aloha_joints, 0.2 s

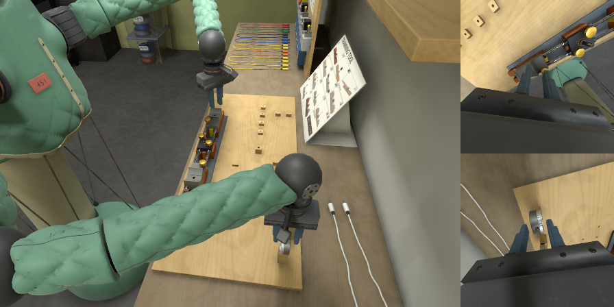R joints 85 45 -85 79 -94 90 123, 924 -358 115, 0 0 -100, -100 -1 0, 37. L joints 104 43 -105 119 95 -80 -151, 665 126 163, 0 0 -100, -70 -71 0, 23. Torso joints 679. Base. Camera 866 -743 720, -13 73 -67, 99 15 -3
[1.813, 0.758, -1.838, 2.075, 1.667, -1.402, -2.631, 0.21, 1.478, 0.792, -1.489, 1.378, -1.643, 1.566, 2.143, 0.33, 0.679, 0.000, 0.000, 0.000]

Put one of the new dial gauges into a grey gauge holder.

[1.816, 0.758, -1.836, 2.075, 1.669, -1.404, -2.631, 0.21, 1.486, 0.793, -1.516, 1.378, -1.634, 1.545, 2.143, 0.33, 0.676, 0.000, 0.000, 0.000]
